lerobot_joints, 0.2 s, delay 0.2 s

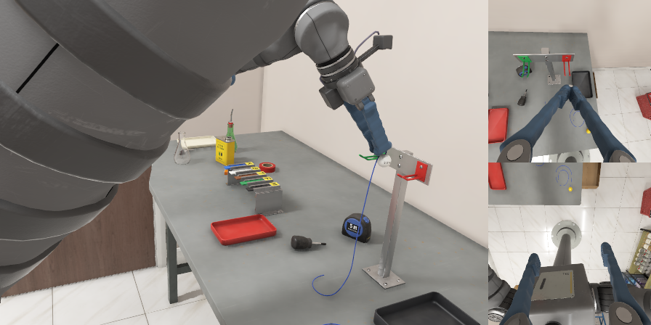R joints 140 30 -87 101 -91 135 -155, 327 -94 521, 0 0 -100, 6 -100 0, 124. L joints 95 10 -70 66 -145 100 6, 734 -16 353, 54 -18 -82, -31 -95 0, 0. Camera 155 -513 583, 48 80 -35, 87 -50 4
{"right_j1.pos": 140.4, "right_j2.pos": 30.1, "right_j3.pos": -87.2, "right_j4.pos": 100.8, "right_j5.pos": -90.7, "right_j6.pos": 135.3, "right_j7.pos": -154.5, "right_grip.pos": 100, "left_j1.pos": 95.4, "left_j2.pos": 9.5, "left_j3.pos": -70.4, "left_j4.pos": 66.3, "left_j5.pos": -145.3, "left_j6.pos": 99.6, "left_j7.pos": 5.8, "left_grip.pos": 0}

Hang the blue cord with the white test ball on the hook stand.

{"right_j1.pos": 140.4, "right_j2.pos": 30.1, "right_j3.pos": -87.2, "right_j4.pos": 100.8, "right_j5.pos": -90.7, "right_j6.pos": 135.3, "right_j7.pos": -154.5, "right_grip.pos": 100, "left_j1.pos": 95.8, "left_j2.pos": 0.9, "left_j3.pos": -69.6, "left_j4.pos": 45.4, "left_j5.pos": -142.8, "left_j6.pos": 91.9, "left_j7.pos": -2.6, "left_grip.pos": 0}
